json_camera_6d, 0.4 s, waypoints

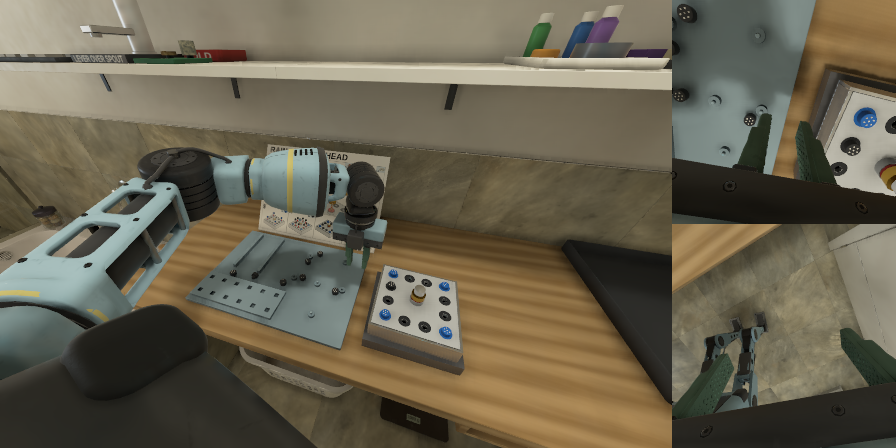R 448 224 37, 0 81 59, 85 31 -43, 110. L 52 91 577, 0 81 59, 95 19 -26, 26. Base. Head 32 36. Camera 519, 0 -81 -59
{"right": {"position": [0.448, 0.224, 0.037], "rotation": [0.530, -0.498, 0.687, 0.848, 0.311, -0.429], "gripper": 0.110}, "left": {"position": [0.052, 0.091, 0.577], "rotation": [0.317, -0.556, 0.768, 0.948, 0.186, -0.257], "gripper": 0.026}, "base": [0.000, 0.000, 0.000], "head": [0.559, 0.627]}

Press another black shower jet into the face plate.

{"right": {"position": [0.448, 0.224, 0.037], "rotation": [0.530, -0.497, 0.687, 0.848, 0.311, -0.429], "gripper": 0.110}, "left": {"position": [-0.079, 0.081, 0.669], "rotation": [0.290, -0.560, 0.776, 0.957, 0.168, -0.237], "gripper": 0.026}, "base": [0.000, 0.000, 0.000], "head": [0.559, 0.627]}
